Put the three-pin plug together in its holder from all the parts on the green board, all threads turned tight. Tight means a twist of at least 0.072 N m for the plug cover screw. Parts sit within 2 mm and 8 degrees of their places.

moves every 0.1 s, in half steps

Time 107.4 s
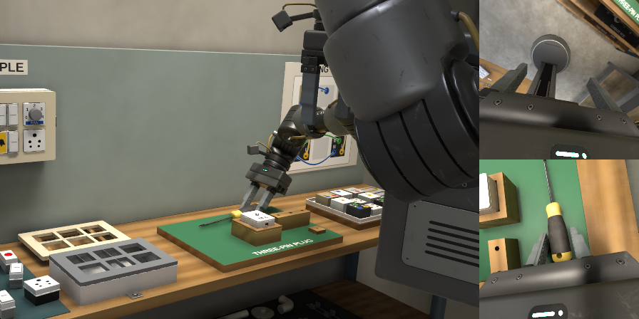C513 R515614604457582463434499575048e570540561 L535532472500600500557500582110e506441416

hold
R500494500
R500482500
R500458500
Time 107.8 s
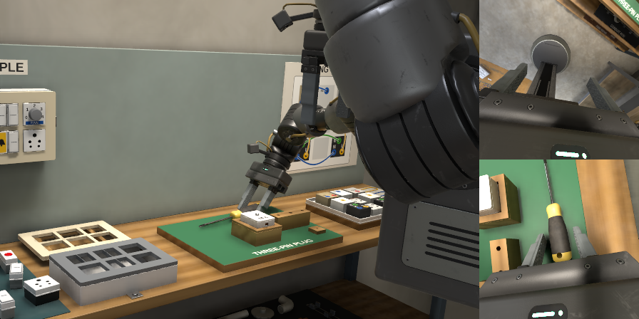C513 R515613604457582463434499575050e571539562 L535532472500600500557500582110e506441416

R504424502
R511396509
R528386522
R536398526
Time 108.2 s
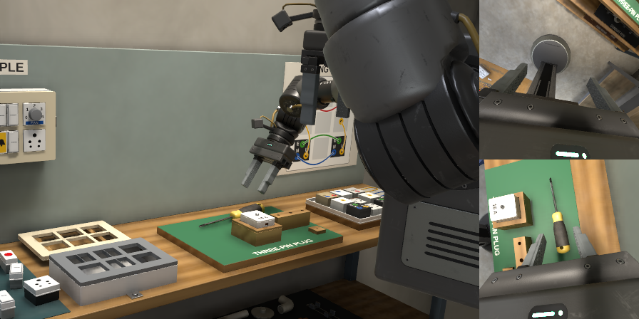C513 R517595606456582463435499576050e575523567 L535532472500600500557500582110e506441416

R525426519
R510458507497500500500
R501482502
hold
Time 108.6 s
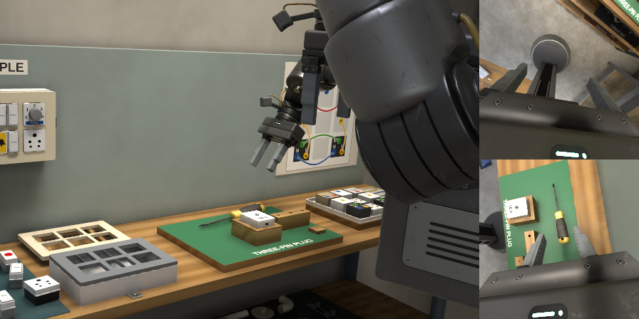C513 R520584609456582463435500576050e577516568 L535532472500600500557500582110e506441416

hold
hold
hold
hold
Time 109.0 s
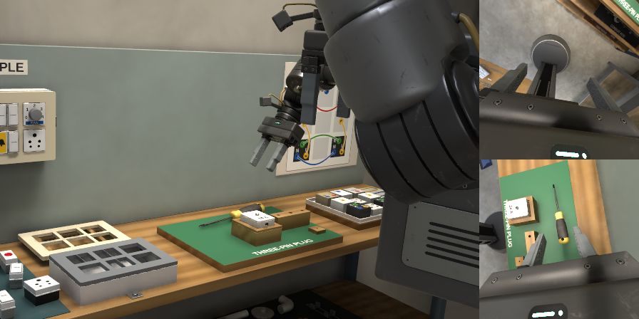C513 R520584609456582462435500576050e577516568 L535532472500600500557500582110e506441416

hold
hold
hold
hold
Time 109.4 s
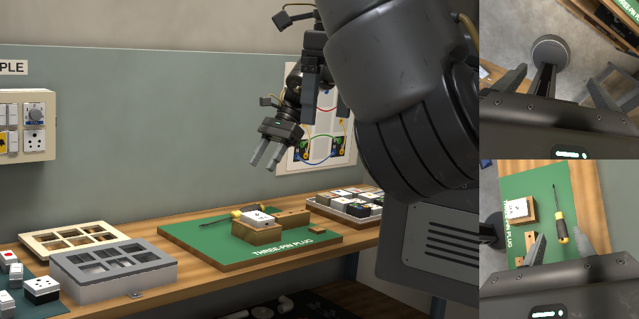C513 R520584609456582462435500576050e577516568 L535532472500600500557500582110e506441416

done
